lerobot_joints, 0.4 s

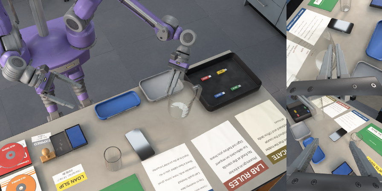R joints 1 -10 111 57 57 110, 427 -17 281, 48 70 -53, 77 -63 -12, 80. L joints 36 27 112 50 85 79, 513 366 183, 42 -57 -70, -85 -53 -8, 7. Torso joints 279. Camera 1191 -144 1302, -51 29 -81, 46 89 2
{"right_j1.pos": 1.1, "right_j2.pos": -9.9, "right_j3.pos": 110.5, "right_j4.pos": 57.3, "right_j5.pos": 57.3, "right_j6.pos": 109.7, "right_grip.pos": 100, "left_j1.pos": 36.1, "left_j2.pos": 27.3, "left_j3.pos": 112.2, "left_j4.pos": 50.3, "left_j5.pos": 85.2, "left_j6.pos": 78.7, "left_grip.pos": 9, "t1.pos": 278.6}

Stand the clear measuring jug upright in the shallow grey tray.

{"right_j1.pos": 1.1, "right_j2.pos": -10.0, "right_j3.pos": 110.5, "right_j4.pos": 57.3, "right_j5.pos": 57.2, "right_j6.pos": 109.7, "right_grip.pos": 100, "left_j1.pos": 42.6, "left_j2.pos": 11.3, "left_j3.pos": 121.9, "left_j4.pos": 51.2, "left_j5.pos": 78.8, "left_j6.pos": 85.9, "left_grip.pos": 0, "t1.pos": 278.6}
